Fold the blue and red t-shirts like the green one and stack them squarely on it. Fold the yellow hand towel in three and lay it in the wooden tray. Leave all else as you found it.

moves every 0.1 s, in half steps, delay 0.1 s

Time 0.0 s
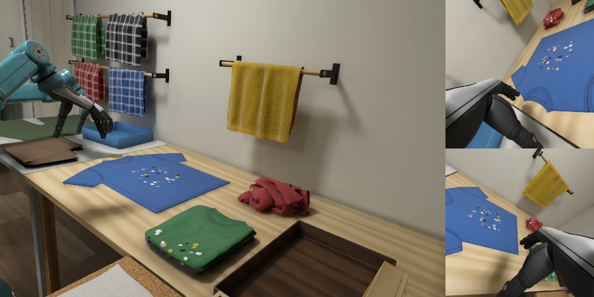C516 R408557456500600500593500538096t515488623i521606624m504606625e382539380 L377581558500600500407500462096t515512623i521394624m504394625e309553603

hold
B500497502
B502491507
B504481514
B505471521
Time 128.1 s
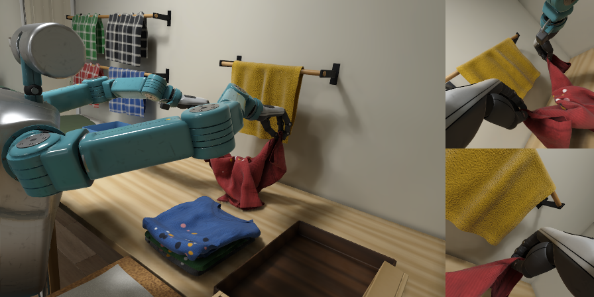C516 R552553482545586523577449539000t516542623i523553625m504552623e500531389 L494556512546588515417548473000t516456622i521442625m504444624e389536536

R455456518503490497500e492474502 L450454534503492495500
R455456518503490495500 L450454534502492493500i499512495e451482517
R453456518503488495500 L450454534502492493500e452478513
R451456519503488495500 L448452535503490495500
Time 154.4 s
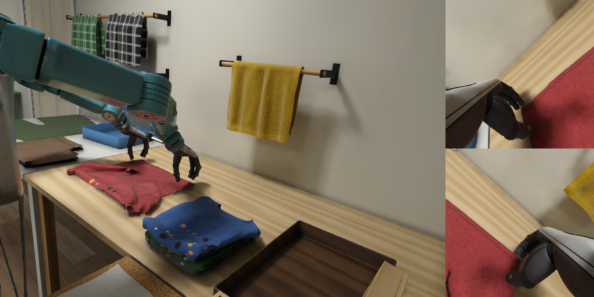C516 R478604506500600500573500568042t515519624i522575625m504576625e464524424 L422605557500600500437500422041t515481625i521425625m504425625e341527522

R502520499 L500520500
R501518502e492504507 L500518500
R500516500 L501516502
R500510500 L500512500
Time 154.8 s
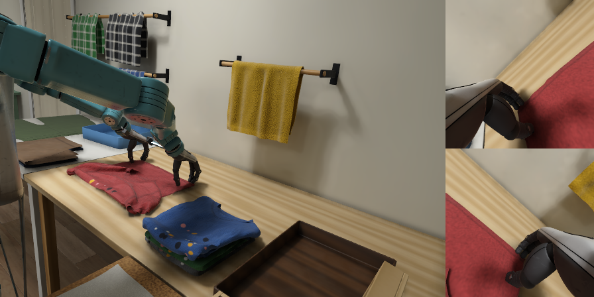C516 R478609506500600500573500568042t515519624i522575625m504576625e462526425 L422609557500600500437500422041t515481625i521425625m504425625e343530520

hold
R500504500
Lm500499500
Rt500501500i500498500m501498500 Lt501498500
Rt501506499m500499500 Lt501494499i500502500m500501500
Rt501511499i499495500m500498500 Lt501490499i500505500m500503500
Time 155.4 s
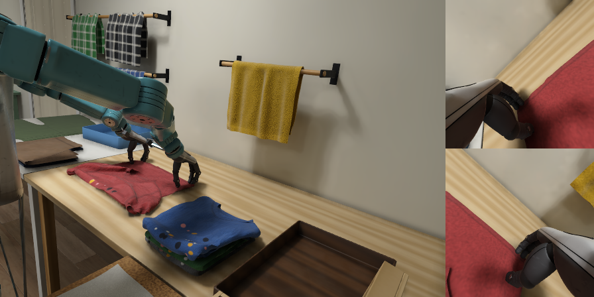C516 R478610506500600500573500568041t515519624i521574625m504575625e461526425 L422610557500600500437500422041t515481624i521425625m504425625e343530519

Rt501515498i499493499m500497500 Lt501486498i500508499m500504500
Rt501514497i499492498m500495499 Lt501487497i500509498m500505499
Rt501511497i500492498m500495499 Lt501490498i500508498m500505499
Rt500505499i500496500m500496500 Lt500495499i500505499
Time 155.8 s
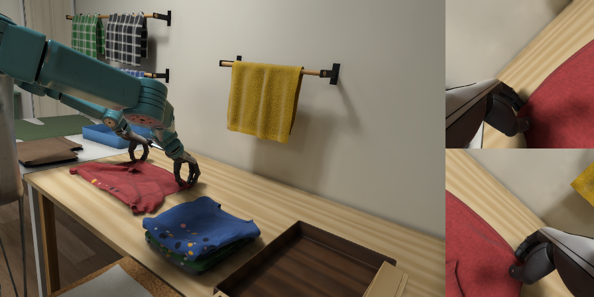C516 R478610506500600500573500568021t516533622i520567624m504571624e461527425 L422610557500600501437501422021t516468622i521433624m504430624e343530519

Rt500501500 Lm500503500
Rt500501500i500498500m500497500 Lt500498500i500503500m500502500
Rt500503500i500497500m500497500 Lt500497499i500503500m500503500
Rt500504499i500496499m500497499 Lt500495499i500504500m500503500
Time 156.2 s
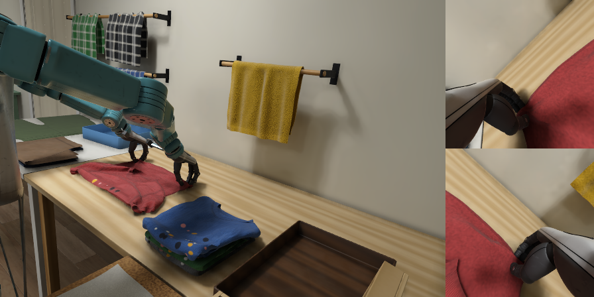C516 R478610506500600500573500568014t516536622i521564624m504567624e461527425 L422610557500600500437500422014t516464622i521437624m504434624e343531519

Rt500505499i500496499m500497499 Lt500493498i500505499m500503500
Rt500506499i500495499m500496500 Li500505499m500503500
Rt500506499m500497500 Lt500494499i500505499m500504500
Rt500506498i500496499m500497500
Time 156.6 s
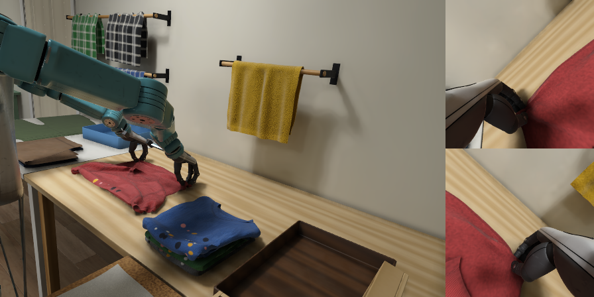C516 R478610506500600500573500568006t516541621i521559623m504563624e461527425 L422610557500600500437500422005t516459621i521441623m504437624e343531519

Rt500506498i500495499m500497499 Lt501495499i500504499m500503500
Lt501494498i500505499m500503499
Rt501505499i500495499m500497500
Rt501506498i500495498 Li499505499
Ri500494498m500497500 Lt500493498i499506499m500503500
Rt500507498m500497499
Li500506498
Ri499493498 Lt501491497i500507498m500504499
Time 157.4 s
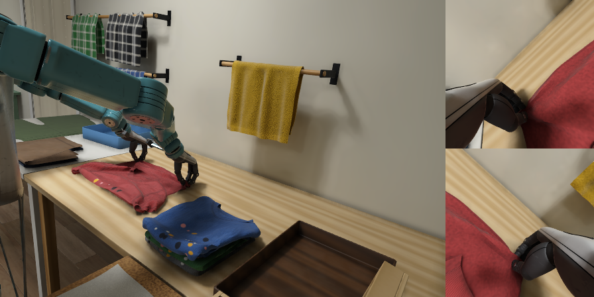C516 R478610506500600500573500568002t516543621i521558624m504559624e461527425 L422610557500600500437500422001t516458622i521443624m504441624e343530519

Rt500508497m500497499
hold
Rt501508497 Lm500504499
Lt501490497i500508497
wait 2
Lt500489496m500504498
hold
R500500500 L500502500
R502492501502498499500 L500494500
R502482501 L498484501
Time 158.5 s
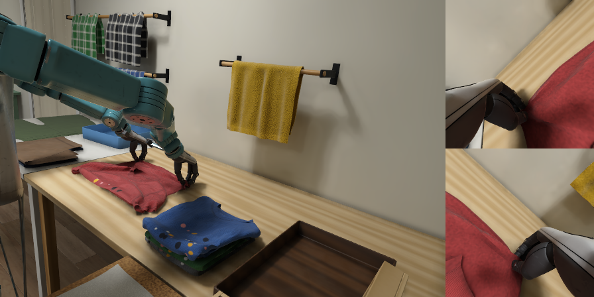C516 R478610506500600500573500569001t516543622i520558624m504559624e461526425 L422610557500600500437500422000t516458622i521443624m504442625e343530519

R502472501501498498500 L498474501501498498500i499509497
R501468502501496498500i500492498 L498468501503498497500
R502466501503496497500 L500466500503500497500
R502464501m500497499 L500464500
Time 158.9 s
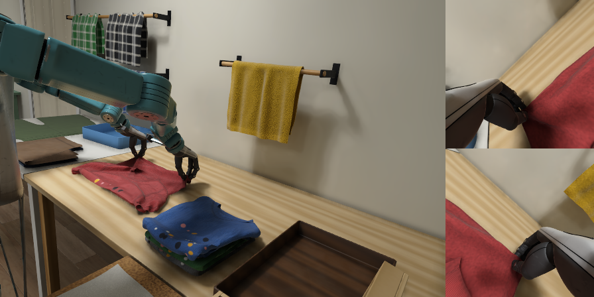C516 R478604507502600501571498570001t516543622i521558624m504559624e464524423 L422604557501600502438502422000t516458622i521443625m504442624e340528522

R502460501503498497500t501509497 L498460499503500497500m500505499
R500456500503498497500 L498454499505500496500e482472518
R500450500505496496500m501497499e517468487 L498450499505500496500
R502444499506496494500t501510497i500492497m501496499 L498446499505500496500
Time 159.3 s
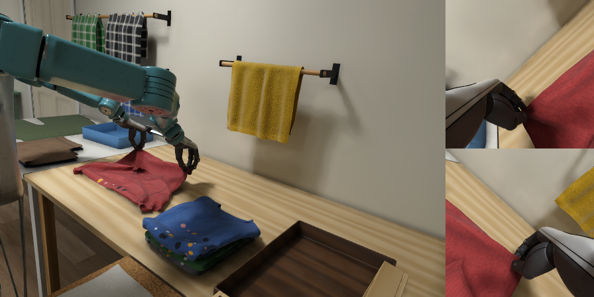C516 R479595507504600504570494571000t516543622i521558625m504558624e467520421 L422595557504600505438506422000t516458623i521443625m504443625e337524525

R500442500506498494500 L495442497507500496500t501488496i499510497m501504498
R498440501506498494500 L497438497508500493500
R500434500506498494500t500510496i499491497 L497434497508500493500
R499432498508498491500m500496499e515464481 L497432497508500493500t501487495m500505498
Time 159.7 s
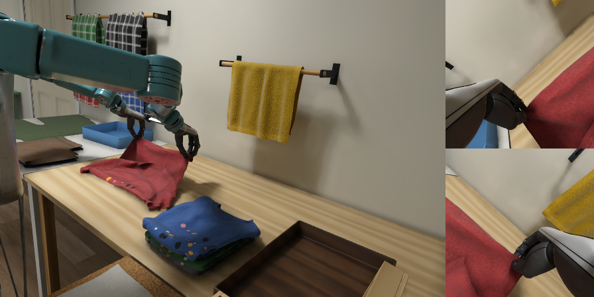C516 R479582507508599509568487572000t516543622i522558625m505558624e470513417 L421582556508599510438513423000t516458623i521444625m504443625e332518528

R499430498508498491500t501511496 L495430497508500493500i500511496
R500430500508496491500 L495428497508500493500e476466511
R500428500508498493500i499490496m500496498 L497428497508500493500e482466510
R500428500510498493500 L497430497510500493500e481470508
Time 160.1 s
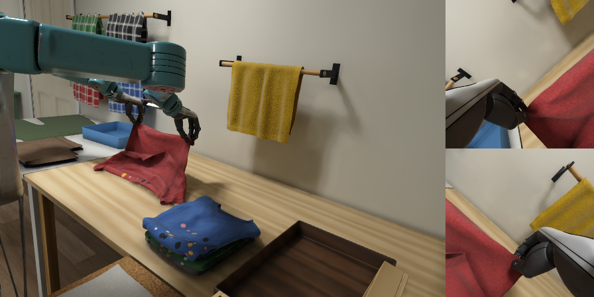C516 R479567507514598516565479573000t516543623i521558625m504557625e473506413 L420567556513598517439521424000t517458623i522444625m504444625e327512531

R499430498510498491500 L498430499510500493500e483472507
R500430500510498491500 L498430499510500493500e483472505
R500432500508498493500 L498434499508500493500e485474505
R500434500508498493500 L498436499508500493500e489476504
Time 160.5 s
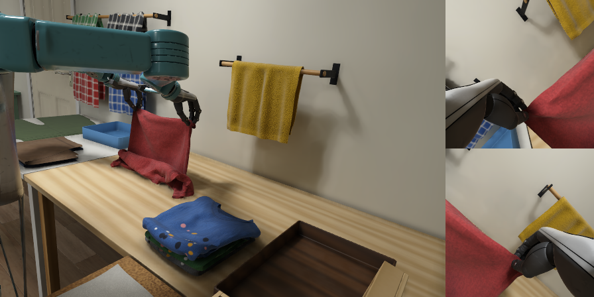C516 R479552507520595523563469572000t516543623i520558625m504557624e475500410 L420552556519595524440530426000t517458623i522444625m504444625e323506532

R500440500508498493500 L498438499508500493500e490478503
R502440501508498493500 L498440501508500493500e488476502
R503440503508500491500 L499440502508500493500
R501440504508500491500 L501440502508500493500
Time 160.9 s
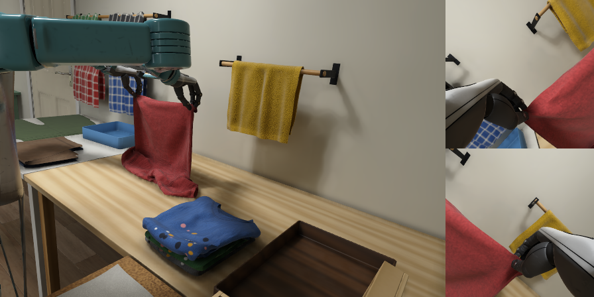C516 R480538508524592529560462570000t516543623i520558625m504557624e476495407 L420539556523593530442538428000t517458623i522444625m504443625e321501533

R501442504508498493500 L501442504508500493500
R504442505508498493500e500474492 L502442506508500493500
R506442506508498493500 L504440507510500493500
R504442507508500493500 L504442507510500493500e498476499
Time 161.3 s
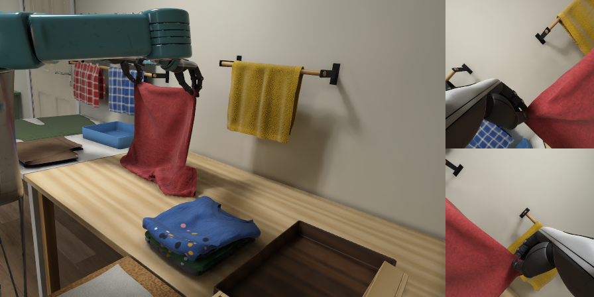C516 R480526509529589535557454568000t516543623i520558625m504557624e476490405 L420526557528589535444545430000t517458623i522444625m504443625e320497533

R504442507508500493500 L504442507510500493500e498476499
R505442509510498491500 L504442507508500493500e499478498
R507442510510498491500 L505444509508500491500e499482498
R507442510510500493500 L507442510510500491500
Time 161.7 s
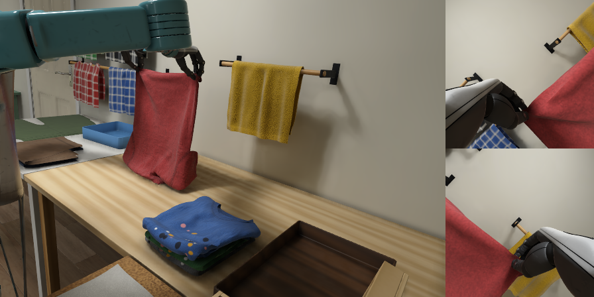C516 R481513511534585541554447566000t516543623i520558625m504556624e475486405 L421513559533585541447553434000t517458623i522444625m504443625e319492533

R505444511508500493500 L505444511510500493500
R505444511508500493500 L506444513508500493500
R507444510510498493500 L508444512508500493500
R507444510510498493500 L507446510510500493500
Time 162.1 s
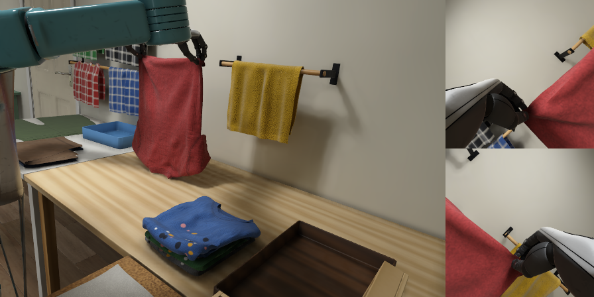C516 R483501514538580547551440562000t516543623i520558625m504556624e474483405 L423501562538580547450560437000t517458623i522444625m504443625e320489532

R508446512510500493500e494482506 L508446512510500493500e505482496
R506448513508500491500e492478507 L508448512508500493500e501478496
R504468507505500494500 L504468507505500494500
R502490501
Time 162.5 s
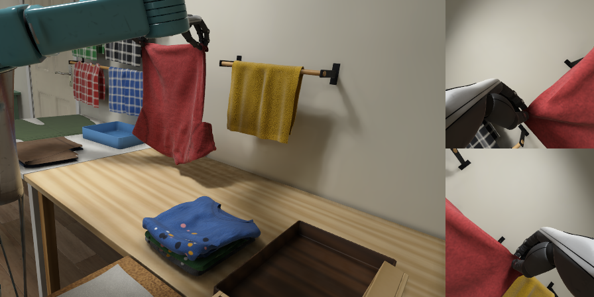C516 R485490516542575552547433558000t516543623i520558625m504556624e473479406 L425490564541575552453566442000t517458623i522444625m504443625e321485531

L501500502502500499500
L501500502
hold
hold
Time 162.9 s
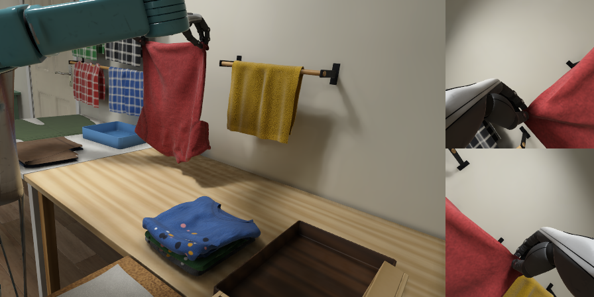C516 R485489516542574552547433558000t516543623i520558625m504556624e473479406 L425489564542574552454567442000t517458623i522444625m504443625e321485531

R500500500
hold
hold
hold
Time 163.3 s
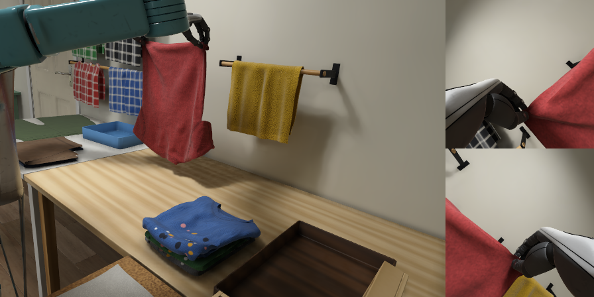C516 R485489516542574552547433558000t516543623i520558625m504556624e473479406 L425489564542574552454567442000t517458623i522444625m504443625e321485531

hold
hold
hold
hold
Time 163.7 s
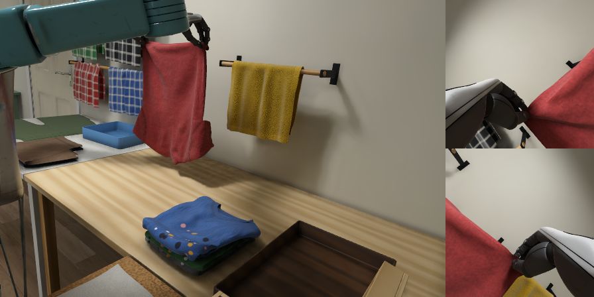C516 R485489516542574552547433558000t516543623i520558625m504556624e473479406 L425489564542574552454567442000t517458623i522444625m504443625e321485531

hold
hold
hold
hold
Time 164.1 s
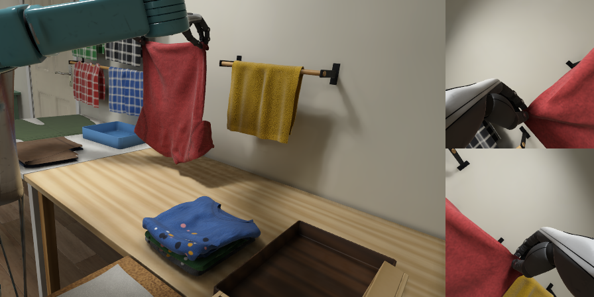C516 R485489516542574552547433558000t516543623i520558625m504556624e473479406 L425489564542574552454567442000t517458623i522444625m504443625e321485531

hold
hold
hold
R520506523504500499500 L518506524501500498500
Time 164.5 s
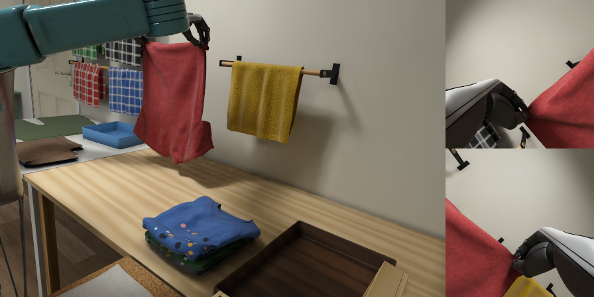C516 R485489516542574552547433558000t516543623i520558625m504556624e473479406 L425489564542574552454567442000t517458623i522444625m504443625e321485531

R537512547505500496500 L535512548503500497500
R544516556505500496500 L544518556505500496500
R540514550505500496500 L540516550505500496500
R534514542505500496500e486512538 L532512543505500496500
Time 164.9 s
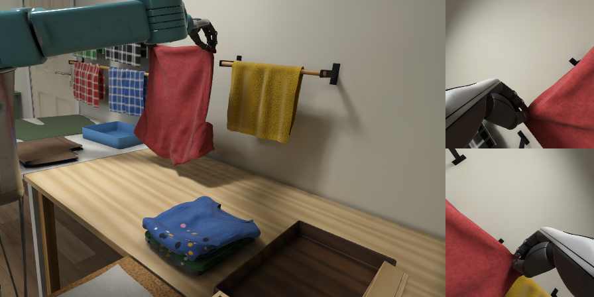C516 R492492526543572554546431556000t516543623i520558625m504556624e472482412 L432492574543572554455569444000t517458623i522444625m504443625e326487531

R528516535 L528514535
R524516530501500498500 L524516530503500497500
R520518525501500498500 L520518525
R513518517 L512516517
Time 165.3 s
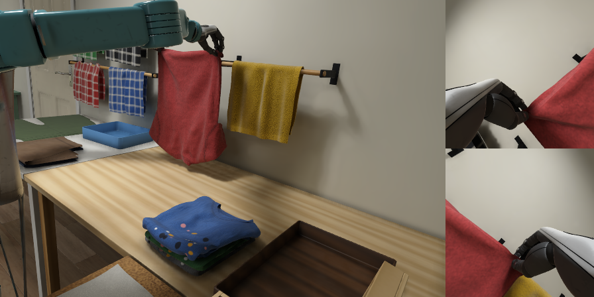C516 R498495533545570555544429555000t516543623i520558625m504556624e469485419 L438495581545570556456571445000t517458623i522444625m504443625e333490529

R507516508 L507516508e506502498
R501516502 L501516502
R497518497 L497516497
R493518490498500501500 L491518492499500502500
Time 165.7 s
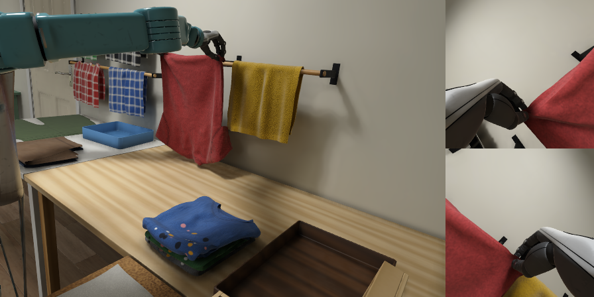C516 R499499535545570556544429555000t516543623i520558625m504556624e468488421 L439499583545570556456572445000t517458623i522444625m504443625e335492529

R489518485497500503500 L488520487497500503500
R486518481497500503500 L486520481495500504500
R484520482495500504500e507496483 L485520479495500504500
R485522479495500504500e507492483 L483522480495500504500
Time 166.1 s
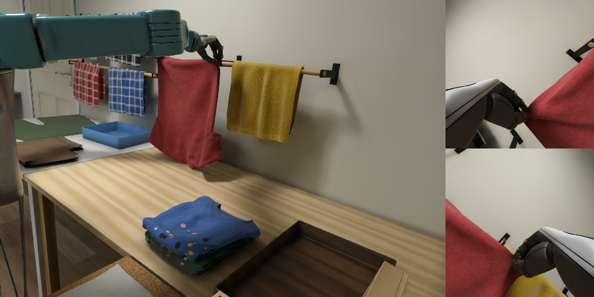C516 R497503531544572554545430556000t516543623i520558625m504556624e470489419 L437503579543572554455569444000t517458623i522444625m504443625e332493530

R483522478495500504500e509498481 L481524479495500504500
R482526476495500504500 L480528477495500504500
R480530477495500506500 L482530476495500506500
R480534475495500506500 L480532475495500506500
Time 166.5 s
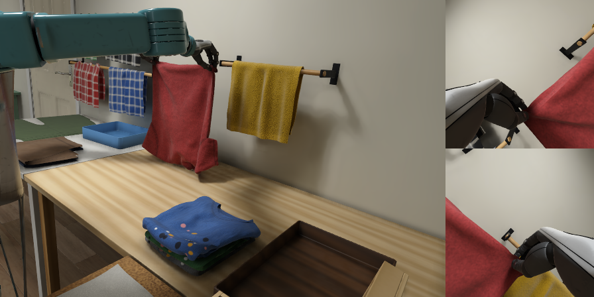C516 R493508527542575552547434558000t516543623i520558625m504556624e472489415 L433508575541575552453566441000t517458623i522444625m504443625e328495531

R477536472493500504500 L477536472493500504500
R474540468493500504500 L474538470493500504500
R473542466494500506500 L473542466494500506500
R473544466494500506500 L472544465494500506500e474508504
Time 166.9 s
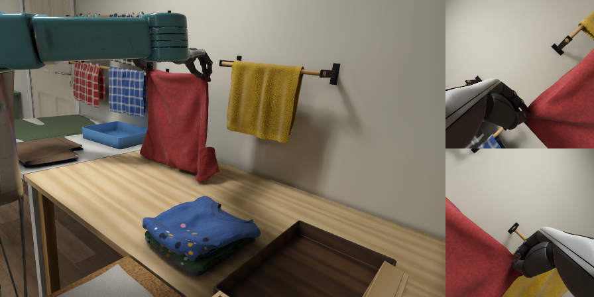C516 R487516520539578548549438561000t516543623i520558625m504556624e474491411 L427516568539579548451562439000t517458623i522444625m504443625e324497532

R472544465494500506500 L472544465494500506500e476508503
R472544463493500504500 L471544465494500506500e476512503
R472546463491500505500 L470548463494500506500e478516503
R471548465492500507500 L472546465493500504500e480514502
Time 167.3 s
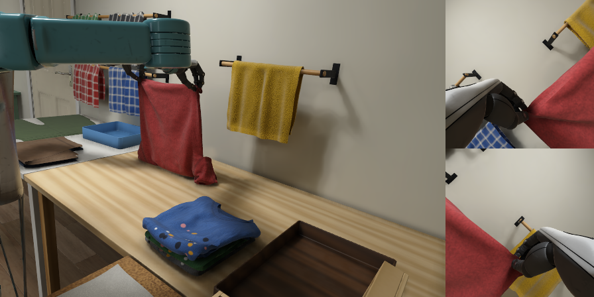C516 R481526512536582545551443564000t516543623i520558625m504556624e476495406 L421526560535582545448557436000t517458623i522444625m504444625e319500533

R471546465494500506500e505508484 L472546465493500504500
R471546465494500506500 L471546465494500506500
R472546463493500504500 L470548463494500506500
R470550463493500504500 L470550463494500506500
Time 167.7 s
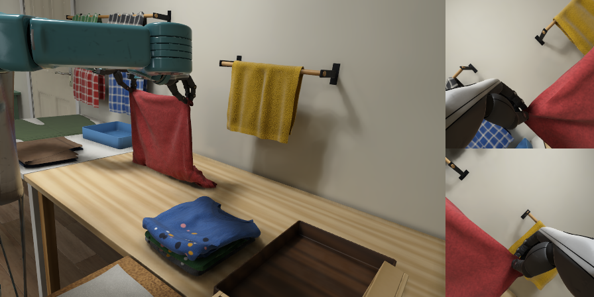C516 R475536505532586541554448567000t516543623i520558625m504556624e477497403 L415536553533585541446552434000t517458623i522444625m504444625e314503534

R470550463494500506500 L472550463494500506500
R470552463494500506500 L469550461492500507500
R469552461494500506500e501516491 L467550462492500507500e485516498
R469552459491500505500e502514493 L469552461493500504500e487516498
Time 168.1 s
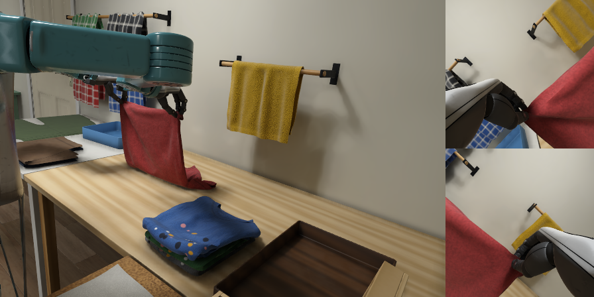C516 R468547496529588537556453569000t516543623i520558625m504556624e478502400 L408547544529589536444546431000t517458623i522444625m504444625e311508533

R469552461491500505500e500518494 L469554461493500504500
R467554462494500506500e500522494 L469554461494500506500
R467552462494500506500 L467552462494500506500
R469552461493500504500 L467552460494500506500
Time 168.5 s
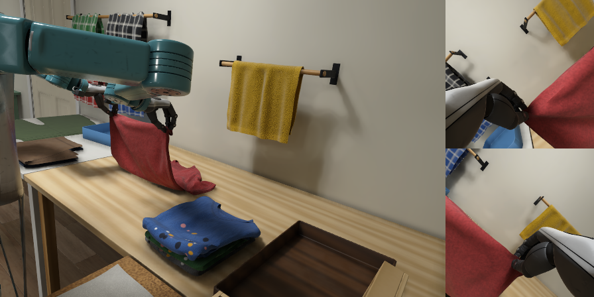C516 R461558488525591532557459571000t516543623i520558625m504556624e478506398 L401559536526591532443541429000t517458623i522444625m504444625e308512533

R469550461493500504500 L469550461494500506500
R469550461494500506500 L472550463494500506500
R470548463494500506500 L470548463493500504500e494522494
R472548463493500504500 L470548463495500504500e494520494
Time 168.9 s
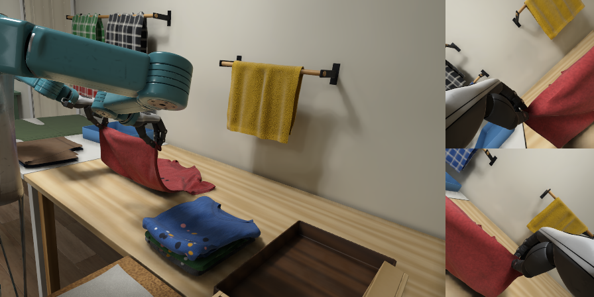C516 R455569479522594528559465573000t516543623i520557625m504556624e478512396 L395569527522594527441535427000t517458623i522444625m504444625e306518532

R470548463495500504500 L470548463495500506500
R470548463495500504500 L470548463494500506500
R470548463493500504500e494526500 L470548463493500504500
R470546463494500506500e494524500 L470546463495500504500
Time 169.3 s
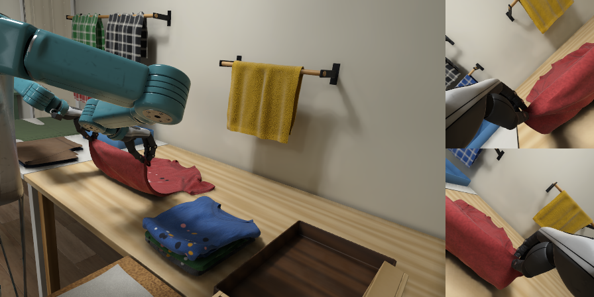C516 R448579471519595524560470574000t516543623i520557625m504556624e477518395 L388580519519595523440530426000t517458623i522444625m504444625e305523530

R470548463495500506500e493526498 L469546461495500506500
R470546463495500504500 L472546463494500506500m500505498
R471542465495500504500 L472544465493500504500
R473542466495500504500 L473542466495500504500e496522489
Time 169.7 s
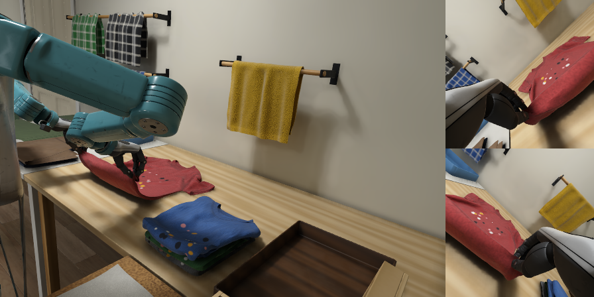C516 R442589463516597520561474575000t516543623i520557625m504556624e475524395 L382590511515597520439525425000t517458623i522444625m504444625e304529528

R476540468495500504500 L474540468497500503500t500486495e499520490
R478536469495500504500 L477536472497500503500
R479532473497500503500 L477532473497500503500
R480528477497500503500 L480528477497500503500m501506497
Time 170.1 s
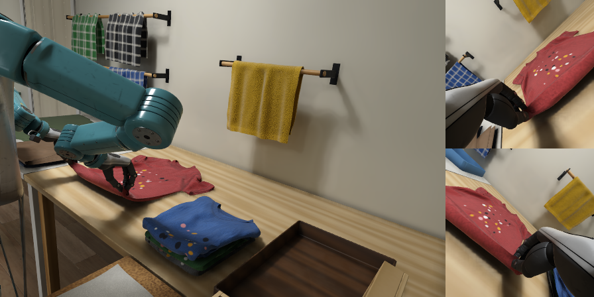C516 R436597456513598517561479576000t516543623i520557625m504556624e473529393 L376598505513598517439521424000t517458623i522444625m504444625e303534525

R481526479 L482526476497500503500
R483524478498500501500e492516502 L483524480
R483522480499500502500e493514504 L483522480498500501500
R486520481497500503500 L484520482496500501500
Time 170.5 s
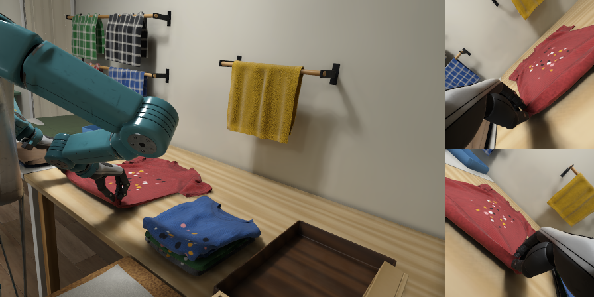C516 R432603452512598515561481577000t516543623i520557625m504556624e471534393 L372603500512598515438519424000t517458623i522444625m504444625e302538523

R487518483 L487518483
R487516485 L489516485
R490514486 L490514486e505506494
R493508492 L493508492499500502500
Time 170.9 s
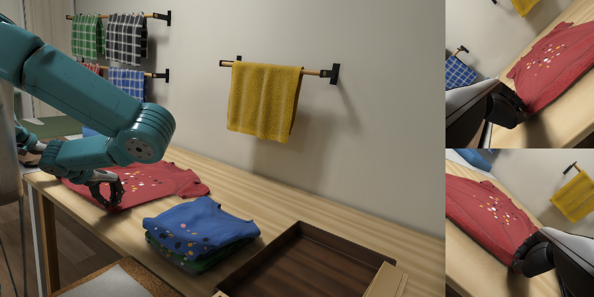C516 R430607448511598514562482577000t516543623i520557625m504556624e470537393 L370607496512598514438518423000t517458623i522444625m504444625e301541521

hold
hold
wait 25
R500500500498500501500
R500500500495500504500t500509496i500491497m500498499 L500500500497500503500t500488495i498510496m500505498
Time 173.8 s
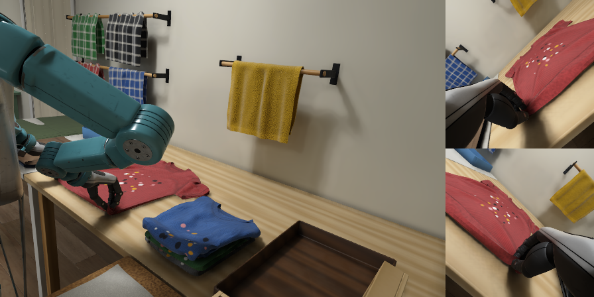C516 R429607448511598514562482577000t516543623i520557625m504556624e470537392 L369608495511599513438517423000t517458623i522444625m504444625e302541521

R500500500492500507500t500500499i500496499m500501500 L500500500494500506500t499496498i499505498m500502499
R499498498490500509500t499492501i501502500m500505501 L500498500490500507500t499506501i499497500m500496500
R499498498490500509500t499490502i500503501 L498498499490500507500t499506501i500498500m500497500
R498498499492500507500t499487502i500508501m500507501 L497498497490500507500t499512501i500491500m500492500
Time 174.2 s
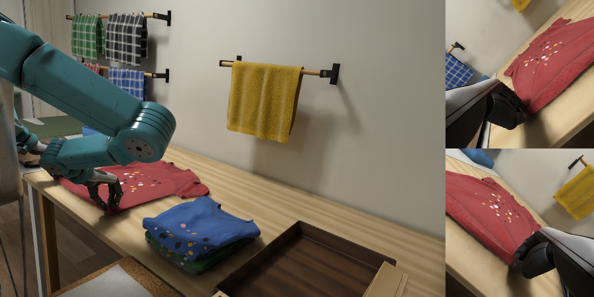C516 R429607447507599509562489578002t516541623i521557625m504557624e471536392 L369608495507599509438511423001t516460623i521444625m504443625e301540522

R497498497492500507500t500493501i500505501m500503501 L497498497492500507500t499506500i500497500m500498500
R497500497492500507500t500493500i500506500m500505500 L497498497492500507500t500508500i500493500m500494500
R499500496492500507500t500499500i500501500m500502500 L497498497492500507500t500502500i500498500m500498500
R497498497492500507500t500496500i500503500m500504500 L496500495492500507500t500505500i500495500m500495500
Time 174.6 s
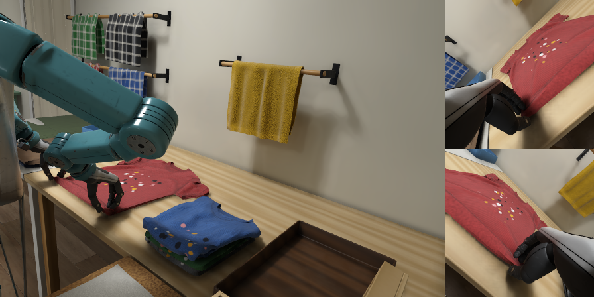C516 R428607446501600502563497578019t515530624i521564626m504563625e471534392 L368607494502600502437503422016t515469624i521438625m504438625e301538523

R496498495492500507500t500498500 L496500495494500506500t500502500i500498500m500498500
R496500493493500504500t500497500i500503500m500503500 L496500495494500506500t500503500i500497500m500497500
R496500493493500504500e502492508 L496500495494500506500t500502500i500498500m500498500
R494500494493500504500t500498500i500502500m500502500 L494500494493500504500t500502500i500498500m500498500
